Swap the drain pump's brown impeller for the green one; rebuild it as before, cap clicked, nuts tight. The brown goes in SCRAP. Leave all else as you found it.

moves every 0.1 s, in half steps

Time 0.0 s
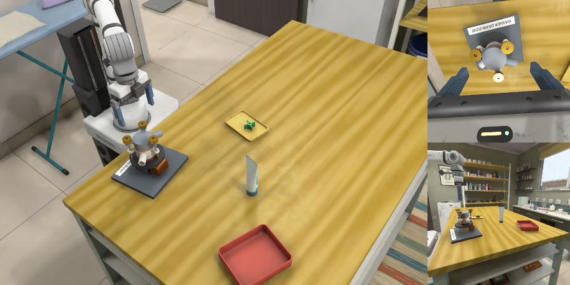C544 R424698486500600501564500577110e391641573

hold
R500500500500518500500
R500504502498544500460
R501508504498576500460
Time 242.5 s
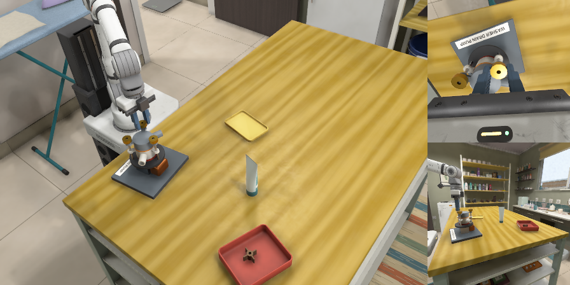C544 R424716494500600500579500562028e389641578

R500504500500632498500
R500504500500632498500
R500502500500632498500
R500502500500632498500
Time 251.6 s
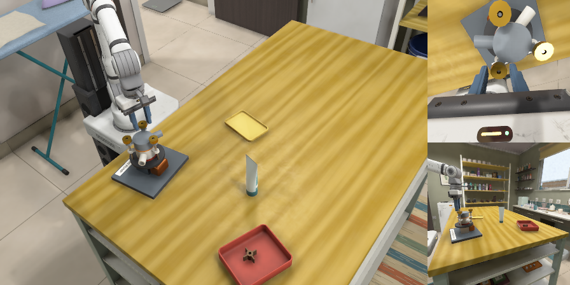C544 R424716494500600500422500438037e389641579

R500502500500408500500
R500502500500380500500
R500500500500372502500
R500500500500370502500
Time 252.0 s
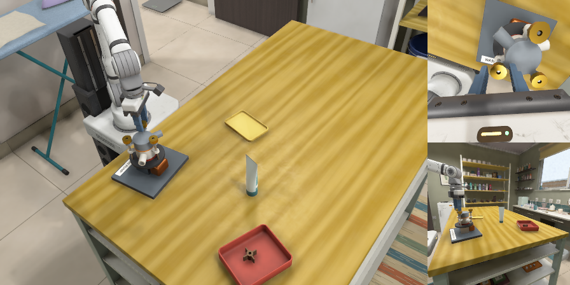C544 R424716494500600500491500400037e389641578

R500500500500370502500
R500500500500370500500
R500498500500368500500
R500498502500368500500
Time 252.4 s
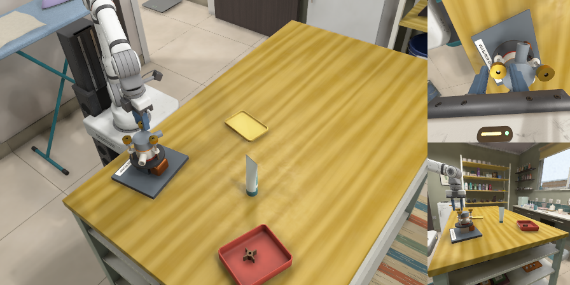C544 R424716494500600500573500432037e389641578

R500500502500370502500
R500500500500370502500
R500500500500370502500
R500500500500370500500
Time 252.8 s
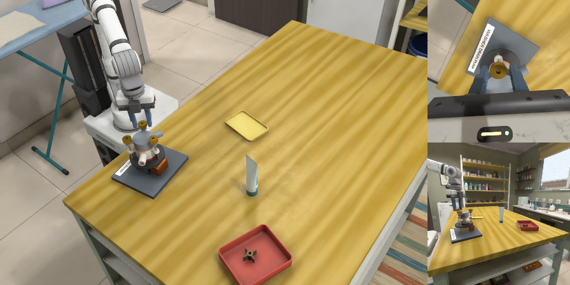C544 R424716494500600500599500514037e389641579

R500500500500370500500
R500500500500370502500
R500500500500368502500
R500500500500368502500
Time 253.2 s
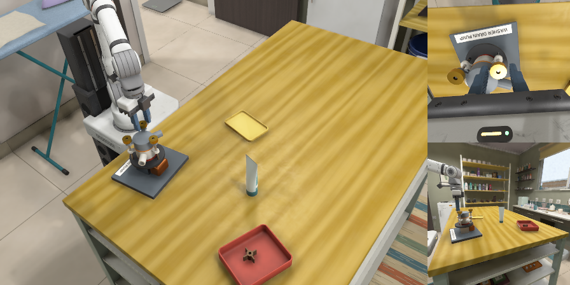C544 R424716494500600500550500587037e389641579

R498500500500370500500
R500500500500370500500
R500500500500370500500
R500498500498370501500
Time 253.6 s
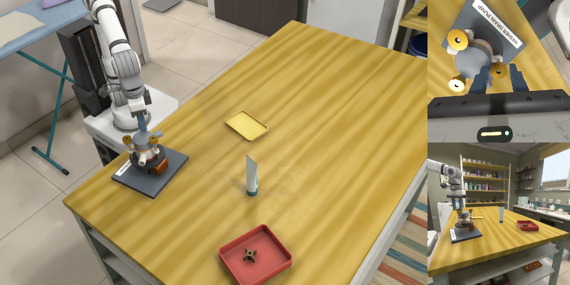C544 R424717494500600500464500593037e389641578

R500498500498370501500
R500500500500368502500
R500500500500368502500
R500500498500370500500
